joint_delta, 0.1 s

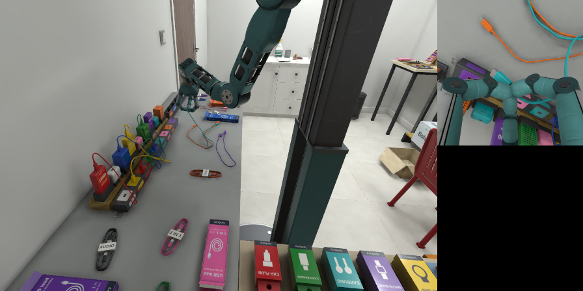R joints 41 16 92 -28 -77 -128, 400 -332 125, 12 -3 -99, 3 100 -3, 1, tips 0 -6 134, 8 5 137, -9 5 136. Torso joints 836. Base. Camera 210 721 580, 3 -85 -53, -100 -4 1

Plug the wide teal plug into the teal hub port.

R454554438484327684499t500507495i484491486m515491487 B500500500
